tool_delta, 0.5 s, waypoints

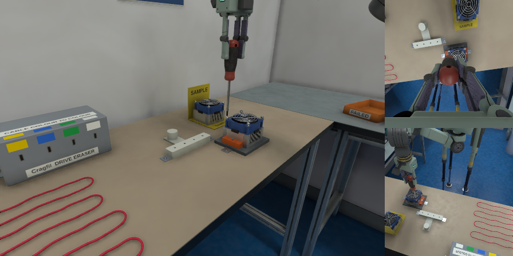R 107 52 647, 0 100 0, 82 0 57, 33. Base. Camera 1128, 0 40 92, 100 -1 0

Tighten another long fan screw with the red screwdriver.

R481525493500500369490 B500500500
